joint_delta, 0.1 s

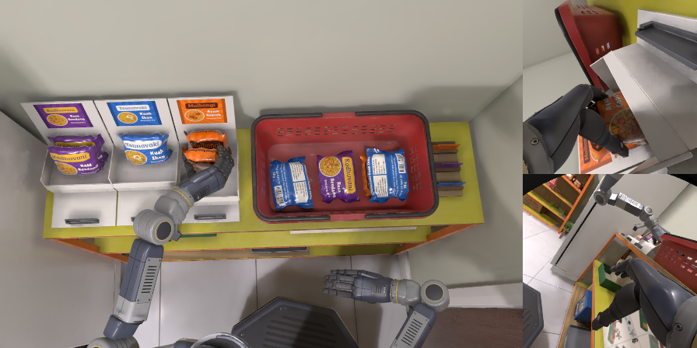R joints 71 -14 -51 100 54 -114 -100, 287 -48 727, -3 50 -87, -6 87 50, 96, tips 15 -12 123, 21 106 124, 4 106 125, -13 107 122, -28 104 102. L joints 97 57 -83 106 93 -39 -111, 523 359 934, 89 23 -40, -25 97 0, 77, tips 16 14 123, 21 -81 125, 4 -76 126, -13 -73 122, -28 -75 110. Torso joints 494. Base. Camera 207 163 2061, 26 5 -96, 21 -98 0

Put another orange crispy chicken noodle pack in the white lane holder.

R500500500498499501498500t500500500i500500500r500500500 L506485489495497501483485t499495502i500503500m500500500r500501500l500501500 T501 B500500500
